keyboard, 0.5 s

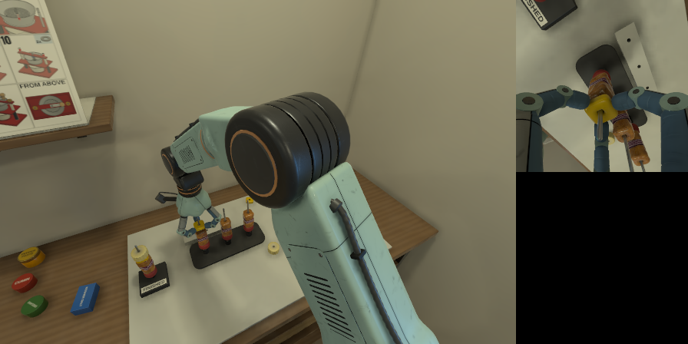R -177 542 427, 0 100 0, 54 0 84, 30, tips 0 -24 132, 19 10 132, -20 11 132. Base. Camera 695, 0 61 79, 100 0 0

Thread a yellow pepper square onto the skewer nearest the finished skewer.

> f12 x15 thumb 0 1 -1 index -2 0 -1 middle 1 0 -1
